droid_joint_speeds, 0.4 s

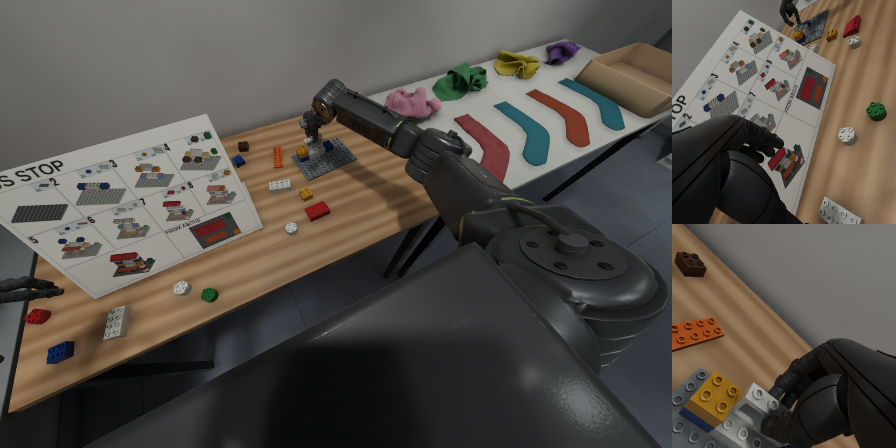R joints 62 32 -59 62 48 -55 25, 699 -235 69, 3 3 -100, 100 5 3, 13, tips 13 25 105, 20 51 106, 5 51 105, -8 36 47, -18 35 43. L joints 127 110 -118 126 99 -68 -23, 359 373 191, 0 -1 -100, -76 64 0, 81, tips 13 10 103, 18 -89 104, 3 -90 105, -11 -90 102, -24 -88 86. Torso joints 666. Base. Camera 113 -29 560, 45 -23 -86, -45 -90 0

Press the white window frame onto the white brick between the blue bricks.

[0.10, 0.00, 0.00, 0.04, 0.02, -0.18, -0.01, 0.72, 0.000, -0.014, -0.002, 0.000, 0.016, 0.000, 0.000, 0.013, 0.000, 0.000, 0.002, 0.004, -0.001, -0.004, 0.005, 0.00, 0.00, 0.00, 0.00, 0.00, 0.00, 0.00, 0.00, 0.000, 0.000, 0.000, 0.000, 0.000, 0.000, 0.000, 0.000, 0.000, 0.000, 0.000, 0.000, 0.000, 0.000, 0.000, 0.000, 0.000, 0.000, 0.000]
